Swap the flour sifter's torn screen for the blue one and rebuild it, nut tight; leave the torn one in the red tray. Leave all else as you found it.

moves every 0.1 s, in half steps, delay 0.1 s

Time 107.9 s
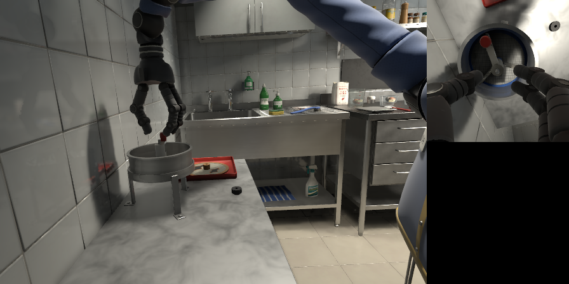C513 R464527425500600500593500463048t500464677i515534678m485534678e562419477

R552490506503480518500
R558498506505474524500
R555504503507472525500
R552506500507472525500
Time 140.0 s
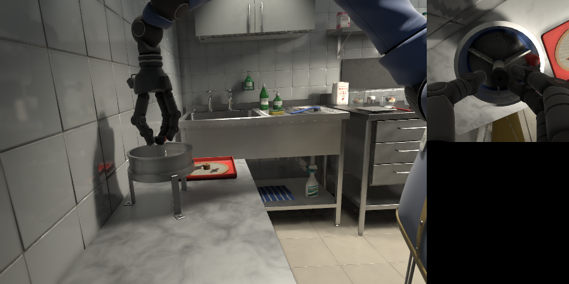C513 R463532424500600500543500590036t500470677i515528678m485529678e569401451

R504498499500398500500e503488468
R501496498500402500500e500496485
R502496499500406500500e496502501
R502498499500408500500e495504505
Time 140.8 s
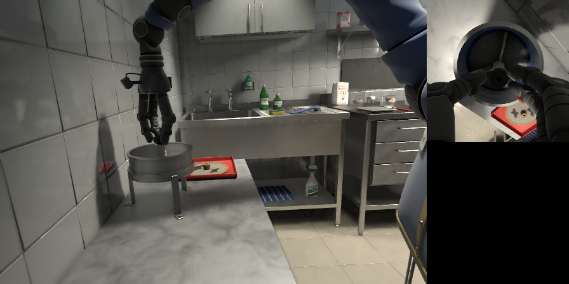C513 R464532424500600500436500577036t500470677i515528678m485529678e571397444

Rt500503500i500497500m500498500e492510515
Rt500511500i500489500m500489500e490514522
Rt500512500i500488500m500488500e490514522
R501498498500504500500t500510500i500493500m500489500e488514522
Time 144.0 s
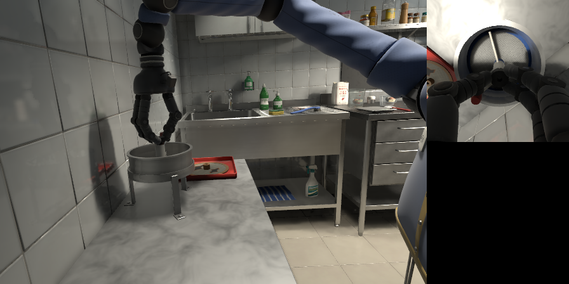C513 R464533425500600500421500439016t500480676i515518678m485519677e554435488

R502496493498594501500e492520509
R503498495500592500500e497508503
R503496495500582500500
R501496496500552500500e494508502
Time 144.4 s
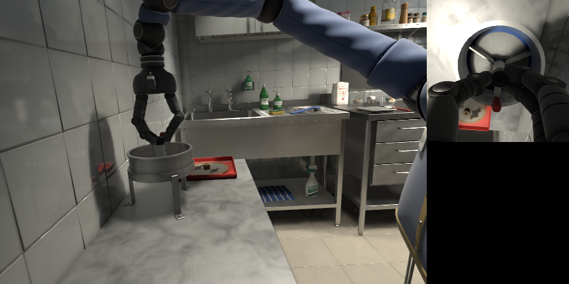C513 R464533425500600500400500503016t500481676i515518678m485519677e553436488

hold
Rt500516494i500488496m500489497
R501498498500500500500t500512495i500491497m500492498
hold
Rt500509497i500493498m500493498
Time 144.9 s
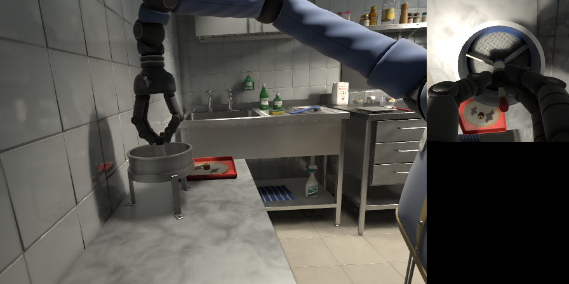C513 R464533425500600500402500518016t500480676i515519678m485520678e553437488

Rt500503499i500497499m500498499e501494496
Rt500499500i500501500m500501500
Rt500498500i500502500m500502500e503486489
R501498498500496500500t500497500i500503500m500503500
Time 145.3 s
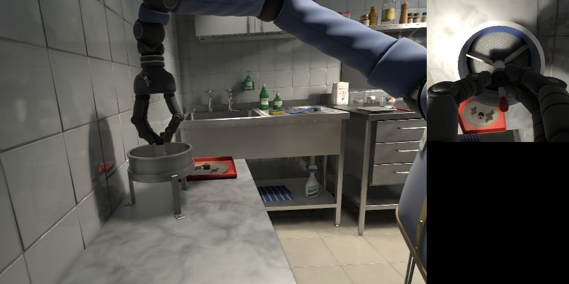C513 R464533425500600500402500518019t500479677i515520678m485521678e553435488

R501496496500478500500t500496500i500504500m500504500
R501498498500456500500t500493500i500508500m500508500
R501498498501430502500t500494500m500508500
R501496498501412502500i500504500m500504500
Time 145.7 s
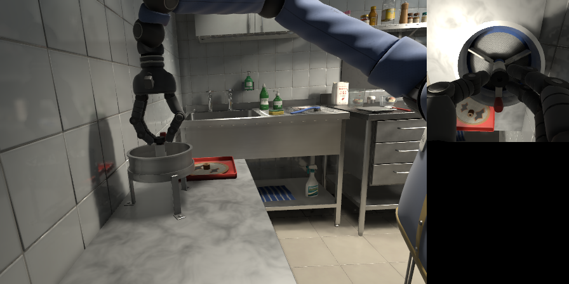C513 R464533425500600500400500495031t500473677i515526678m485527678e555433486

R502496499502404499500
R500498500502404499500m500499500e505478482
R499498498500402500500
R501496498500402500500e509476481
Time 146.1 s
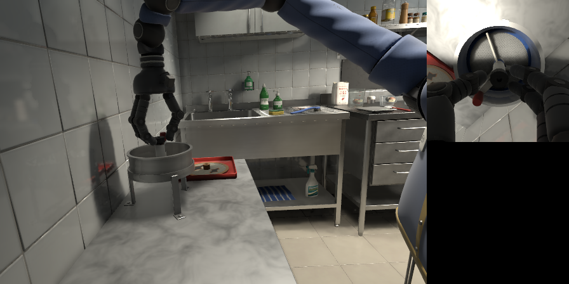C513 R464533425500600500428500431036t500470677i515528678m485529678e556429484

R500498500500398500500
R499496498500398500500e508474477
R499498498500400500500
R499496496502400501500e509474473
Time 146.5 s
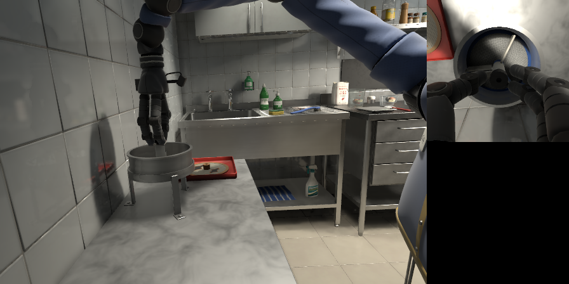C513 R464533425501600500496500400036t500470677i515528678m485529678e559423479

R499498496501400502500
R499496496500398500500e510472470
R499498498500398500500
R499496496500398500500
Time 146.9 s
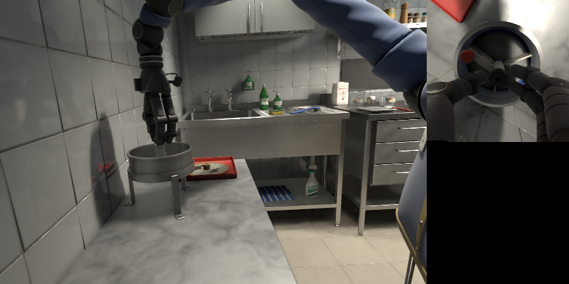C513 R464533425500600500558499419036t500470677i515528678m485529678e562416473

R501498496500398500500e509474466
R501496496501400502500
R501496496501400502500
R501496498500398500500e510474462
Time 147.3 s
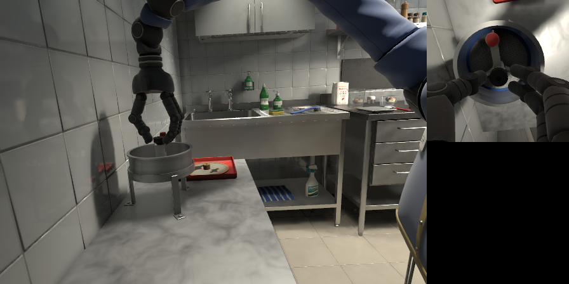C513 R463533425500600500600500490036t500470677i515528678m485529678e564410466

R501498496500398500500
R500496494501398502500
R503498495501398502500
R503496497500402500500e508478456
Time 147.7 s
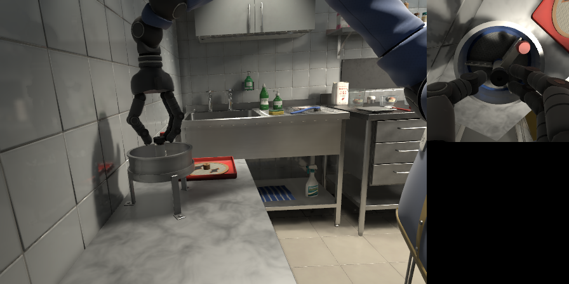C513 R463533424500600500578500562036t500470677i515528678m485529678e567404457

R504498499500434500500
R501496498
R501498498500496500500
hold
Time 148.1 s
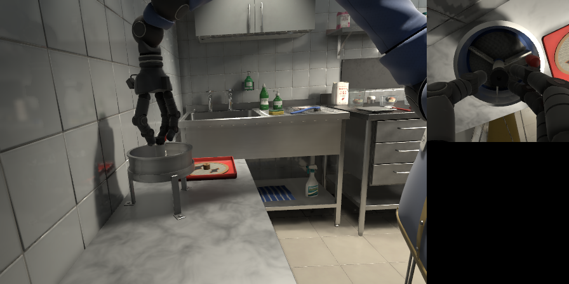C513 R464532424500600500549500587036t500470677i515528678m485529678e569400451

R501498498t500502500i500497500m500498500
Rt500511500i500489500m500490500
Rt500512500i500488500m500489500e492512517
Rt500510500i500489500m500489500e490516524
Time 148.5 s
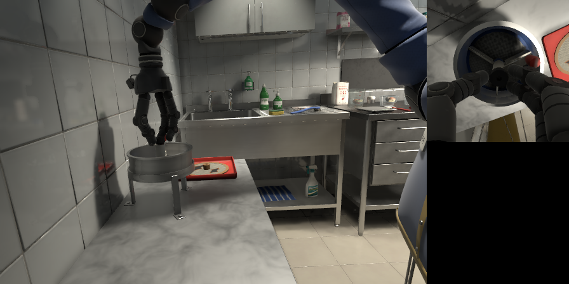C513 R464532424500600500549500587029t500474677i515525678m485526678e569400451

R501498498500502500500t500505497i500495497m500498498e490516522
R501500498500518500500t500519490i500485493m500489494e483524536
R499500498500540500500t500528485i500479490m500483492e476542561
R499498498500568500500t500523489i500482492m500486494e467562582
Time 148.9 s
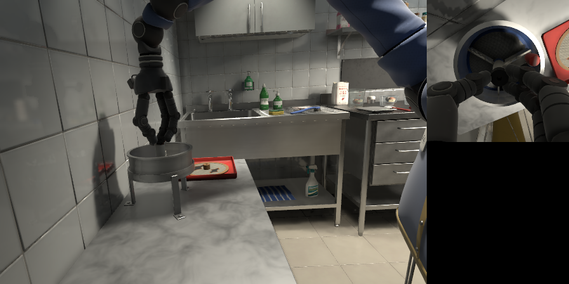C513 R464533424500600500557500582018t500479676i515521678m485519677e568404457

R500496500500592500500t500526488i500478491m500483494
R500496500500604500500t500530485i500474489m500480492
R502496499502606499500t500533482i500472488m500477491
R502496499502604499500t500534482
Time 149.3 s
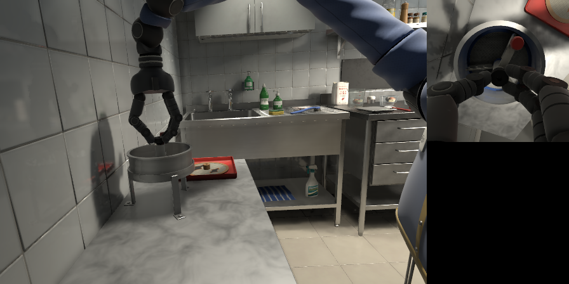C513 R463533424500600500596500528017t500480676i515520677m485518676e563414471

R502496499500602500500
R504496501500600500500e485532527
R504496501500600500500
R504496499500600500500
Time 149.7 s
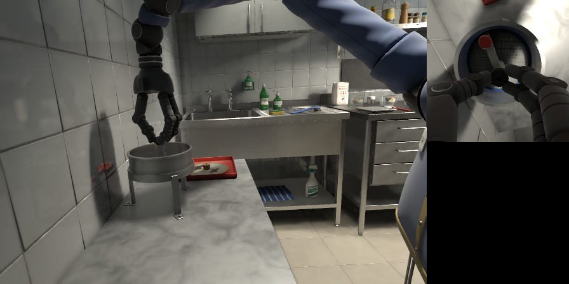C513 R463533425500600500593500462016t500480676i515520677m485518677e559421478

R506496498500600500500e485528519
R506496498500600500500
R506496498500600500500
R505496496500598500500e487526512
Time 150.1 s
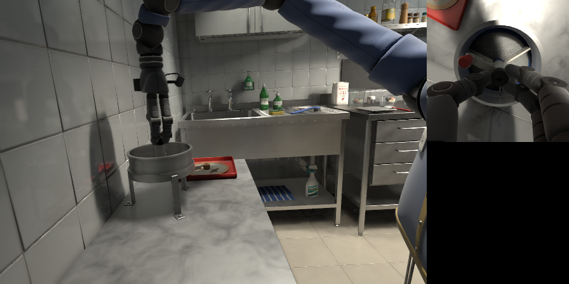C513 R463533425500600500533500406016t500480676i515520677m485518677e557427483

R507498496502580499500e496500493
R505496495502556499500e506474477
R505496495500542500500e509468474
R505496495500540500500
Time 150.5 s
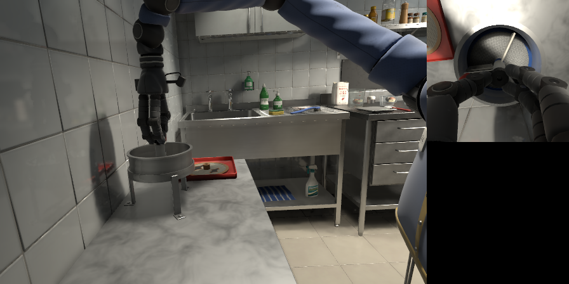C513 R463533426500600500480500402017t500480676i515520677m485518677e557428483

R505496495500540500500
R505496495500540500500e494508502
R505496495500538500500e501490487
R505496495500540500500e501484483
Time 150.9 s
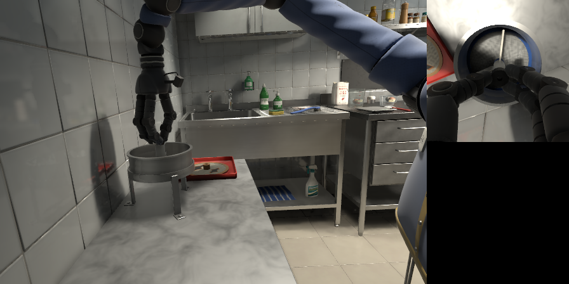C513 R464533426500600500452500412017t500480676i515520677m485518677e558427483

R504496493500540500500
R504496493500540500500
R502496493500532500500
R501498496499520498500t500531483i500475488m500475489
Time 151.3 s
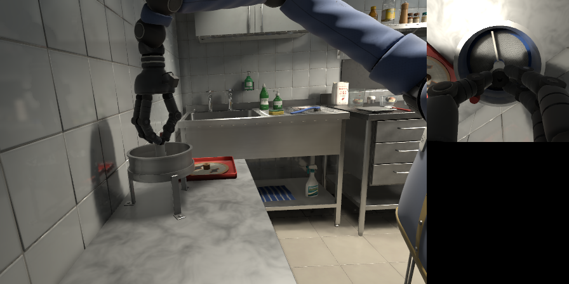C513 R464533425499600500429499430015t500481675i515518677m485520677e558426482

R499496496499514498500t500531484i500477489m500475489
R499496496502514499500t500532483i500476489m500474488e496500495
R499496496502514499500
R499496496500514500500
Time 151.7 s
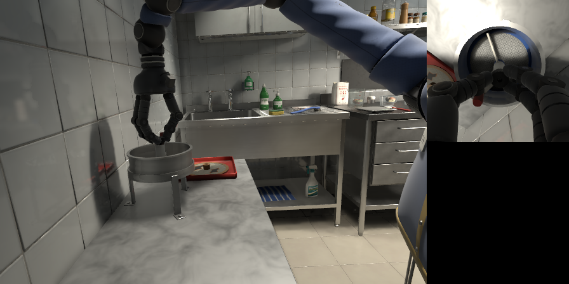C513 R464533425500600500422500438015t500481675i515517677m485520677e558426482

R499496498500524500500e501498498
R499496498500534500500
R499496498500532500500
R498496499500522500500
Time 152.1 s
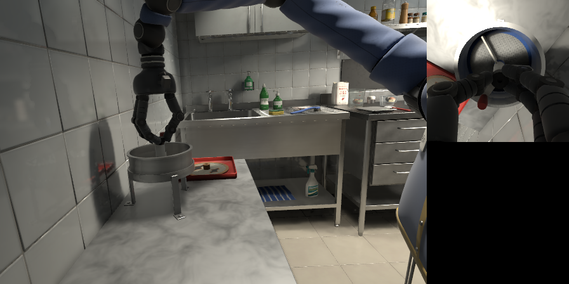C513 R465533425500600500413500450014t500481675i515515677m485521677e558426482

R498496499501516502500i500480490m500472487e498502501
R501498498500498500500
hold
hold
